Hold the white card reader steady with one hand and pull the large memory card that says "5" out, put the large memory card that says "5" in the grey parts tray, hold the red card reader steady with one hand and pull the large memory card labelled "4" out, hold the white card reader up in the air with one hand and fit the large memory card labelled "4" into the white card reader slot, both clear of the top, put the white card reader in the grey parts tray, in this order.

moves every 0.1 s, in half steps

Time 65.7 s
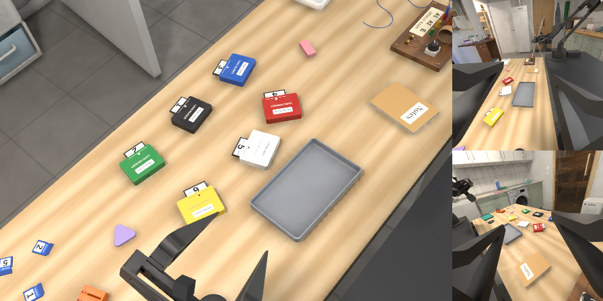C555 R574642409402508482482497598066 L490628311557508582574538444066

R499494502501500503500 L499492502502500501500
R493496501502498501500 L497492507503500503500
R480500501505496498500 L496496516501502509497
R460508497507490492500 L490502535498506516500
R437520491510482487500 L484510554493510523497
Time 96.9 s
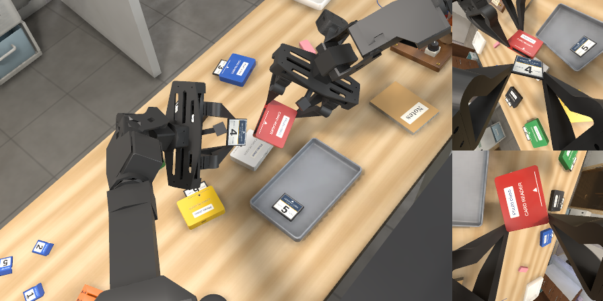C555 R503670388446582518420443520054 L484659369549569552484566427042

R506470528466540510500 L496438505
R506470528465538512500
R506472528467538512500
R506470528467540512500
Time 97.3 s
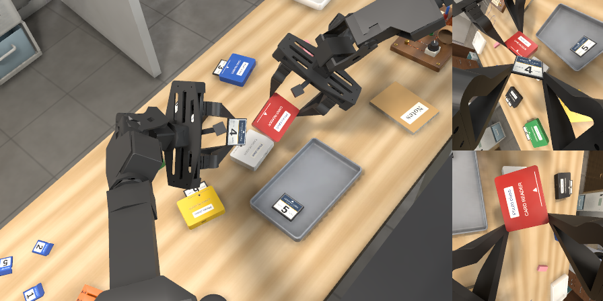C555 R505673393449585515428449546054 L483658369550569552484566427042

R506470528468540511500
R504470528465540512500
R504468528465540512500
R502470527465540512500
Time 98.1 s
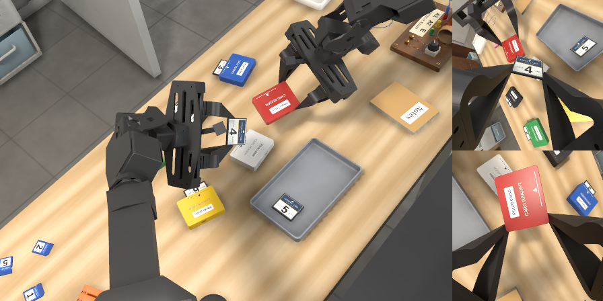C555 R508677401454588506458472586054 L483658369549569552484567427042

R506510528468540504500 L497440503
R508516529467540502500
R508520529469540502500
R508526529471538501500 L497440503
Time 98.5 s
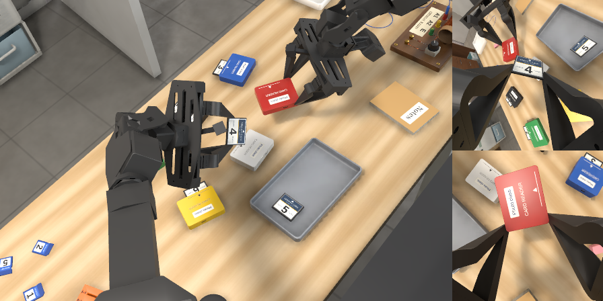C555 R509680405454589501477488597054 L483658369549569553484567427042

R505530524475534503500
R505538519480524502500
R504546512486516503500
R503550510493510501500
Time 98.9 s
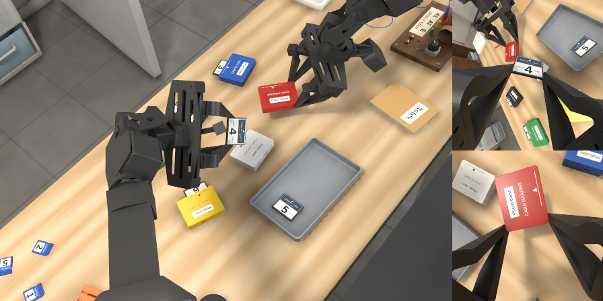C555 R510687408454589497490498599054 L483658369549569553484567427042

R500550504 L498440504
R498542504
R498532504
R498520504
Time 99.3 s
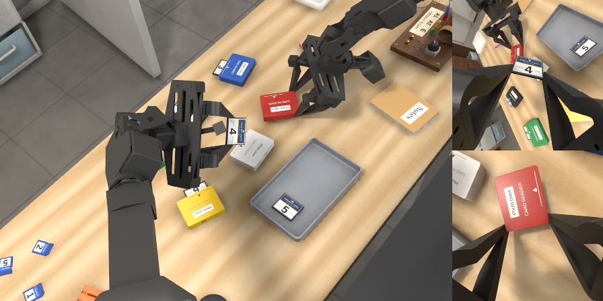C555 R511694408454589498491498600054 L483658369549569553484567427042

R497512503
hold
R497500501499500502512
hold
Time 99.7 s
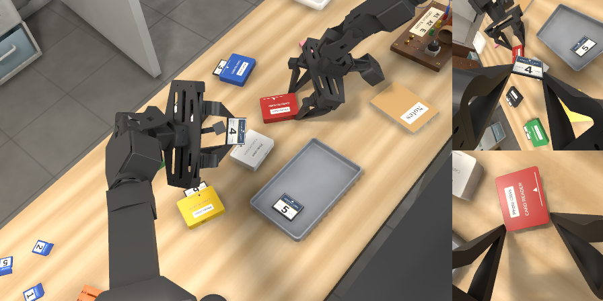C555 R511695408454589497491498600063 L483658369549569553484567427042

hold
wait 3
R487464505501502507500
R478434506502502512500
R476414505501500513500
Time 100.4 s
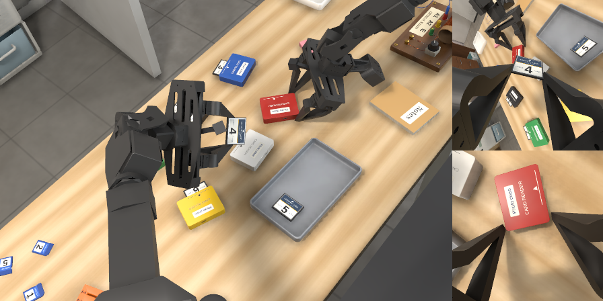C555 R511696408455589497492499600066 L483658369549569553484567427042

R472398504500496515500
R470392499500490517500
R471402492498484516500
R470430483497476514500
